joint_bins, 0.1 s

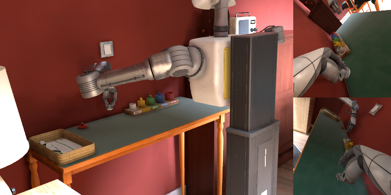R joints 21 96 -28 136 98 -43 -15, 461 -332 147, 0 0 -100, 50 87 0, 28, tips 15 28 134, 25 73 135, 7 73 135, -11 43 71. L joints 58 53 -54 95 95 -60 -48, 685 173 90, 17 0 -99, 0 100 0, 7, tips 17 -39 134, 26 -61 135, 6 -64 135, -11 -46 60. Torso joints 693. Base. Camera -876 1260 596, 73 -64 -24, -67 -74 -4

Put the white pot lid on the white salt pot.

128 128 128 128 128 128 128 70 128 128 128 128 128 128 128 128 128 128 128 128 130 124 127 130 124 129 135 0 128 128 128 128 128 128 128 128 128 128 128 128 128 128 128 128
